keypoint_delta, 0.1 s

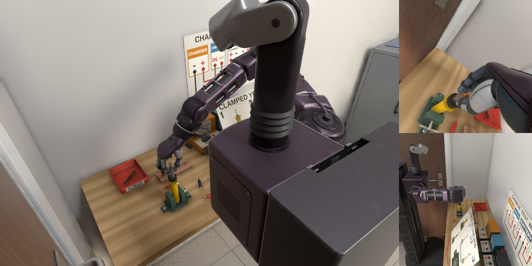R -115 542 576, -2 100 -4, -90 -3 -44, 9, tips 12 28 104, 20 49 105, 5 51 105, -9 36 47, -19 36 43. Base. Camera 697, -3 58 82, 100 6 0

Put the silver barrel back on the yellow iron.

R502501498491500491503501511t504514495i498493497m500493497r500500500l500500500 B500500500
